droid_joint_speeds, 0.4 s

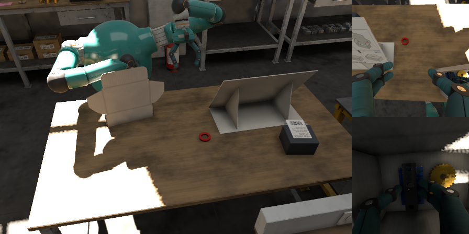R joints 119 44 -73 124 -89 91 18, 376 -10 31, 12 0 -99, -2 -100 0, 32, tips 0 -26 146, 12 24 147, -12 23 146. L joints 142 85 -70 112 -75 98 -41, 480 221 280, 42 -4 -91, -20 -98 -5, 72, tips 0 45 145, 12 -44 146, -12 -44 146. Torso joints 371. Base. Camera 1463 -188 902, -71 26 -66, 35 94 0

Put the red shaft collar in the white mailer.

[0.25, 0.06, 0.24, -0.07, 0.38, 0.17, -0.03, 0.71, 0.000, 0.003, 0.000, 0.000, 0.000, 0.000, 0.000, -0.001, 0.000, -0.32, -0.42, -0.27, -0.61, -0.09, -0.19, -0.78, 0.42, 0.000, 0.000, 0.000, 0.000, 0.000, 0.000, 0.000, 0.000, 0.000, -0.001, 0.000, 0.000, 0.000]
